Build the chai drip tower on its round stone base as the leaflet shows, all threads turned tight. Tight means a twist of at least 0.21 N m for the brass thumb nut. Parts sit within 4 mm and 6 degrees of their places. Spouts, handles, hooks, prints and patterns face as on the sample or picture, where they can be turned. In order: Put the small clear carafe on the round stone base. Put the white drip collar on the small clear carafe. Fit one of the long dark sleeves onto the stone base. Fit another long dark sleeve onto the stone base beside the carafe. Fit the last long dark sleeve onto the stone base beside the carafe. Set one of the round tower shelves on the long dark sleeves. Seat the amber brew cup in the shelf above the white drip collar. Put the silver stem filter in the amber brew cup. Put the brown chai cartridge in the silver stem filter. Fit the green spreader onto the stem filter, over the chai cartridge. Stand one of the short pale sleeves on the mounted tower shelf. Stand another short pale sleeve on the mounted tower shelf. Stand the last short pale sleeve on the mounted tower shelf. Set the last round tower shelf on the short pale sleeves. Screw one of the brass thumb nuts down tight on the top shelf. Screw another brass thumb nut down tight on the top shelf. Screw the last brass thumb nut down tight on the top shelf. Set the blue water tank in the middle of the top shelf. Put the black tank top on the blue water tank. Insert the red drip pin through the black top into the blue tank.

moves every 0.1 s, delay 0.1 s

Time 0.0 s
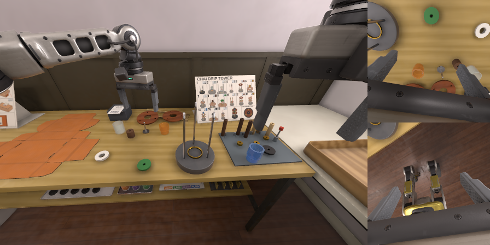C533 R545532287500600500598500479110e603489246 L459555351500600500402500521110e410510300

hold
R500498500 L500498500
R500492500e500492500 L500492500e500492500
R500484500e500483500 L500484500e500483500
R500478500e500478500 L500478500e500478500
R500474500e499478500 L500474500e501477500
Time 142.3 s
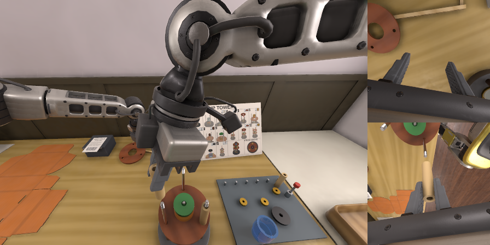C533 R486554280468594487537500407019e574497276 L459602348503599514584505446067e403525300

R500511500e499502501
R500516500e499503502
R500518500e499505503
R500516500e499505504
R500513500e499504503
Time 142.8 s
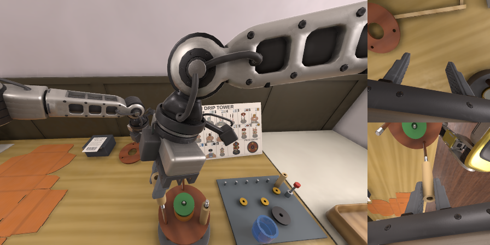C533 R486561280469594487537500407019e574498277 L459602348503599514584505446067e403525300

R500514500e498504503
R500518500e498506504
R500527500e497509506
R500535500e495512508
R500539500e493514509
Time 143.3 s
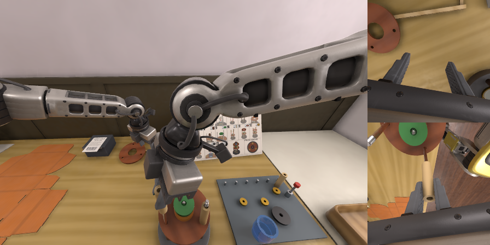C533 R486573280469594487537500407019e573502279 L459602348503599514584505446067e402525300

R500537500e493514509
R500529500e494511507
R500520500e495507504
R500512500e497503502
R500507500
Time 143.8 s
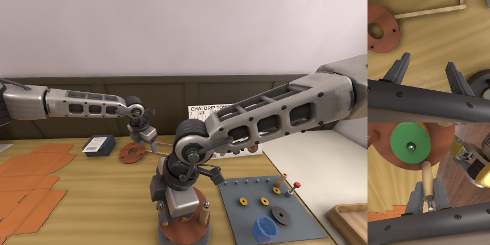C533 R486589280469594487537500407019e569508283 L459602348503599514584505446067e403525300

R500504500
hold
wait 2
R500500500500499500510
R500500500500499500508
hold
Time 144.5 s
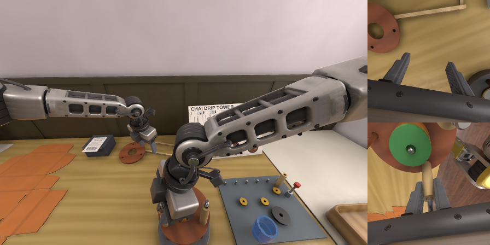C533 R486590280469594487538500407027e569509284 L459602348503599514584505446067e403525300

hold
hold
hold
R500494500
R500487500500501500500
R500475500
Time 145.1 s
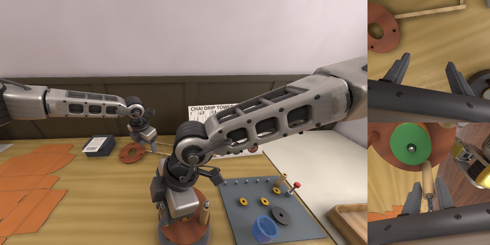C533 R486588280469594487538500407027e569509284 L459602348503599514584505446067e403525300

R500466500
R501463501
R504465502
R514474505500498499500
R526485509501496498500
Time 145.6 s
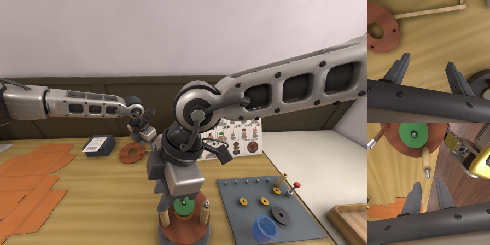C533 R487571281469594488538500407027e574503280 L459602348503599514584505446067e403525300

R539497514501493497500e528504491
R548506517501491496500e532509490
R551511518502491496500e533513489
R551514519502492496503e531514488
R550517519502492496500e527514488
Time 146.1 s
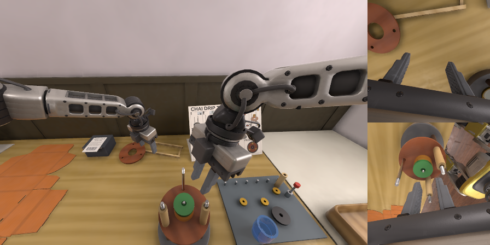C533 R511572289476596486550500414027e590506274 L459602348503599514584505446067e402525300

R550518519502491496500
R549519518502491496500
R549519518503492496500
R549519518503492496500
R549520518503491496500e517510486
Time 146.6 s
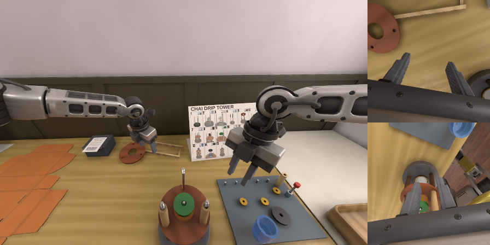C533 R539582299485598488563500423030e604515267 L459602348503599514584505446067e402525300

R549520518503491497500
R548519519503492497503
R547520518503492497500
R546519517503492497500
R544518517503492497500
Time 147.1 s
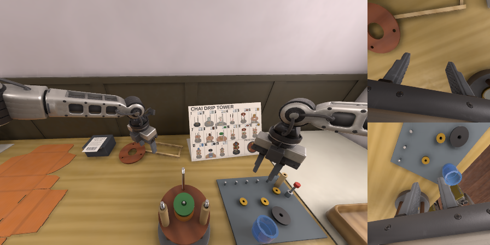C533 R565593309492599491575500434033e613522260 L459602348503599514584505446067e402525300

R542518517503493497500
R541518516503493497500e504507496
R540518515503493498500e503506497
R537517515503493498500
R535517514503494498500
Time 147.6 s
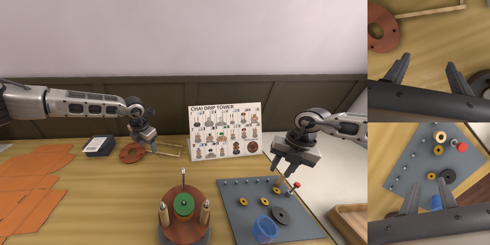C533 R588603318497600495583500445033e616527257 L459602348503599514584505446067e402525300

R532516512503494498500
R529515511503495498500
R520513508502497499500
R511510505501498499500
R505505503
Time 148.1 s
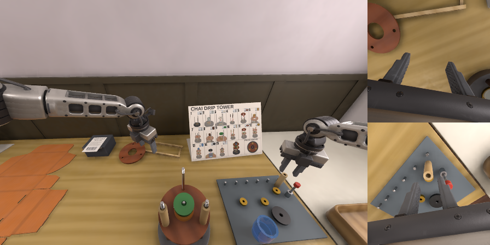C533 R603611324500600499588500452033e616532257 L459602348503599514584505446067e402525300

hold
hold
hold
R499504501
R499509502500500501500
R499516502
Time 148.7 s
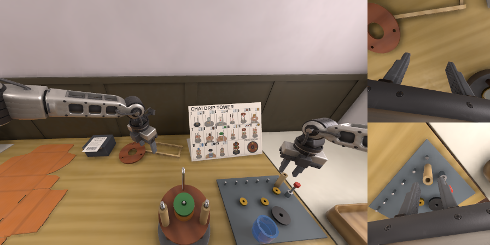C533 R604613325500600500588500453033e616533258 L459602348503599514584505446067e403525300

R499521501
R500522500
R500520500
R500514500
R500509500
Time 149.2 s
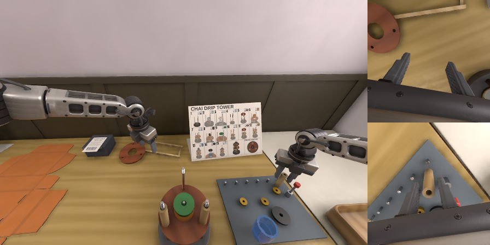C533 R604624325499600499588500453033e614539260 L459602348503599514584505446067e402525300

hold
hold
R500500500500499500479
R500500500
hold
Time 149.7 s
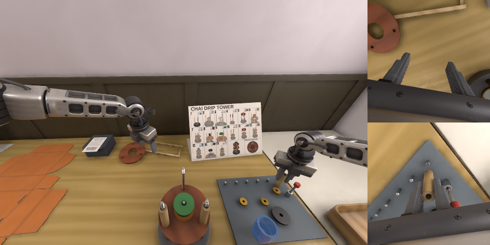C533 R604625325499600500589500454019e614540261 L459602348503599514584505446067e402525300

hold
R500500500500500500492
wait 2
R500495500
R500488500
R500481500
R499477500
R494477499e502486496
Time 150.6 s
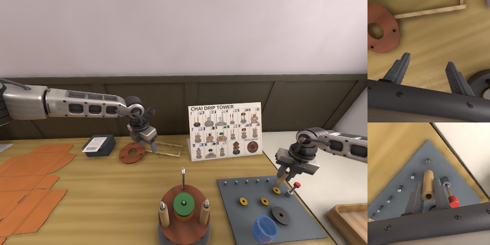C533 R604620325499600500589500454019e615538259 L459602348503599514584505446067e402525300

R487479497e501484497
R476478495e500486499
R466475493
R460472491
R457471491500501500500
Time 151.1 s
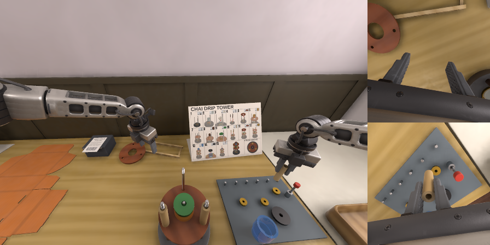C533 R593608323500600500589500454019e616530258 L459602348503599514584505446067e402525300

R456473491
R456474491
R455474491e488483510
R455474490e486482511
R455474490e485484512
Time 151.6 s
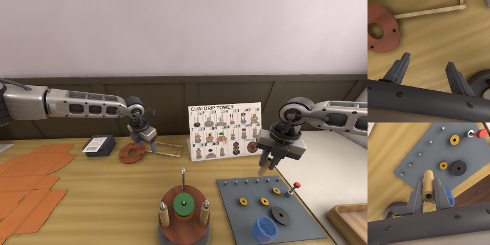C533 R569592318500600500588500453019e611521261 L459602348503599514584505446067e402525300

R455474491e483484513
R455474491e480483514
R455474491e477483514
R455475491e475483514
R456475491e474484513
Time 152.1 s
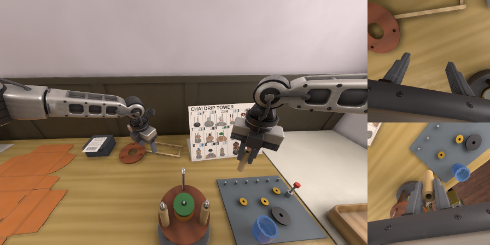C533 R544578312500600500588500453019e601512269 L459602348503599514584505446067e403525300

R458476491e473484511
R459477491
R460478492
R461479492
R463481493
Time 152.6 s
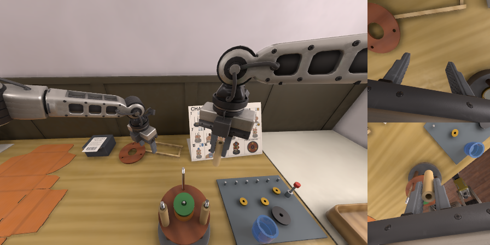C533 R521564307500600500588500453019e585503275 L459602348503599514584505446067e403525300

R465483493
R468485493
R471488494e475490501
R479493495
R487498497
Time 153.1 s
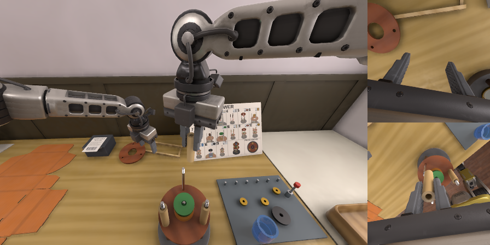C533 R502555303500600500588500453019e570498278 L459602348503599514584505446067e403525300

R494500499
hold
hold
R501506500
R501512500
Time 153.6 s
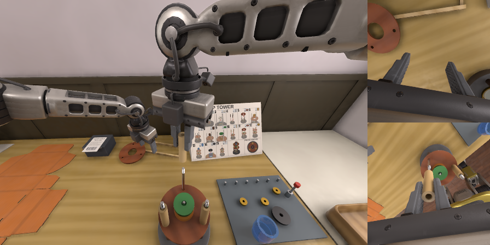C533 R498555303500600500588500453019e566497278 L459602348503599514584505446067e403525300

R501516500
R501517500
R500515500
R500513500
R500514500
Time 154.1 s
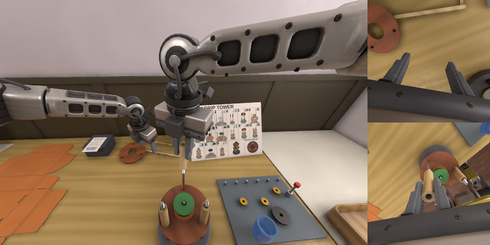C533 R499563303500600500588500453019e567501280 L459602348503599514584505446067e402525300

R500518500
R500527500
R500536500
R500539500e497513507
R500537500
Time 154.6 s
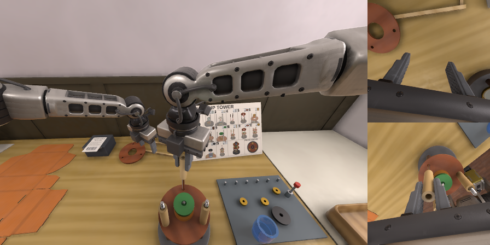C533 R499576303500600500588500453019e567506283 L459602348503599514584505446067e402525300

R499528500
R499519500
R500512500
R500508500
hold
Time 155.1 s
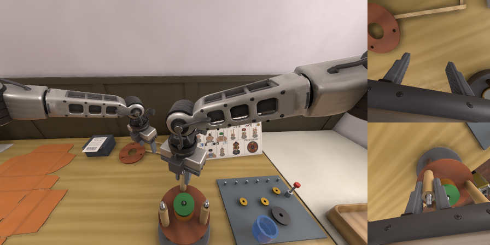C533 R499590303500600500588500453019e565512286 L459602348503599514584505446067e402525300

R500501500
hold
hold
R500501500501500500510
R500501500501500500508
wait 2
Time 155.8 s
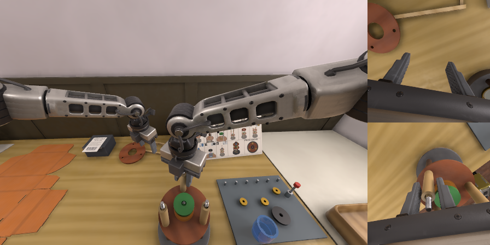C533 R499591303500600501588501453027e565512286 L459602348503599514584505446067e402525300

R500499500
hold
hold
hold
R500495500
R500488500499500500500
